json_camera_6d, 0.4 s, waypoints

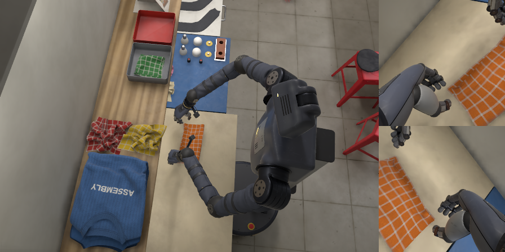R -25 -35 1871, 24 38 89, -93 36 10, 31, tips 15 24 124, 21 69 125, 4 70 125, -12 71 122, -28 72 109. L -54 182 1779, 24 40 88, 91 24 -35, 31, tips 15 -24 124, 21 -70 125, 4 -70 126, -12 -71 122, -28 -72 109. Base. Camera 1784, 1 -39 -92
{"right": {"position": [-0.025, -0.035, 1.871], "rotation": [0.284, 0.851, -0.441, -0.928, 0.360, 0.096], "gripper": 0.031, "thumb": [0.015, 0.024, 0.124], "index": [0.021, 0.069, 0.125], "middle": [0.004, 0.070, 0.125], "ring": [-0.012, 0.071, 0.122], "little": [-0.028, 0.072, 0.109]}, "left": {"position": [-0.054, 0.182, 1.779], "rotation": [0.352, -0.884, 0.307, 0.906, 0.239, -0.351], "gripper": 0.031, "thumb": [0.015, -0.024, 0.124], "index": [0.021, -0.070, 0.125], "middle": [0.004, -0.070, 0.126], "ring": [-0.012, -0.071, 0.122], "little": [-0.028, -0.072, 0.109]}, "base": [0.000, 0.000, 0.000]}

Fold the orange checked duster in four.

{"right": {"position": [-0.025, -0.036, 1.871], "rotation": [0.285, 0.851, -0.441, -0.928, 0.360, 0.096], "gripper": 0.031, "thumb": [0.015, 0.024, 0.124], "index": [0.021, 0.069, 0.125], "middle": [0.004, 0.070, 0.125], "ring": [-0.012, 0.071, 0.122], "little": [-0.028, 0.072, 0.109]}, "left": {"position": [-0.054, 0.182, 1.779], "rotation": [0.352, -0.885, 0.306, 0.906, 0.239, -0.350], "gripper": 0.031, "thumb": [0.015, -0.024, 0.124], "index": [0.021, -0.070, 0.125], "middle": [0.004, -0.070, 0.126], "ring": [-0.012, -0.071, 0.122], "little": [-0.028, -0.072, 0.109]}, "base": [0.035, -0.002, -0.107]}
